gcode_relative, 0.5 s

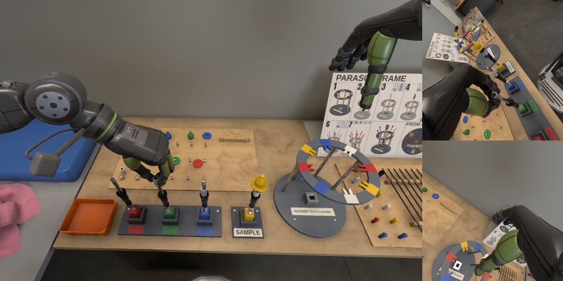R 422 -253 412, 0 0 -100, 100 0 0, 96, tips 15 -12 123, 21 106 124, 4 106 125, -13 107 122, -28 104 102. L 326 117 241, 0 0 -100, 2 100 0, 3, tips 14 -38 124, 24 -59 126, 7 -52 125, -11 -43 56, -22 -42 51. Base. Head 0 49. Camera 100 -1 618, 66 0 -75, 0 -100 0

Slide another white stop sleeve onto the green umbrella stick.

T2 G91 G1 X2.5 Y1.2 Z-43.1 A0.0 B0.0 C0.0 S0.0
T2 M100 (thumb) 0.2 3.2 1.5
T2 M100 (index) 0.3 -2.6 0.8
T2 M100 (middle) 0.2 -1.1 1.4
